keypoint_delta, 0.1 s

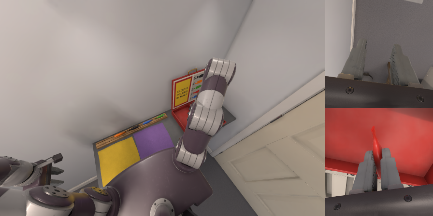R 234 694 433, -2 100 0, -80 -1 60, 13. L -467 578 39, 1 100 0, 47 -1 -88, 38. Base. Camera 796, 0 80 60, 100 0 0

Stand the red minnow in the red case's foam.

R565504505496500498514501503 L500500500 B500500500
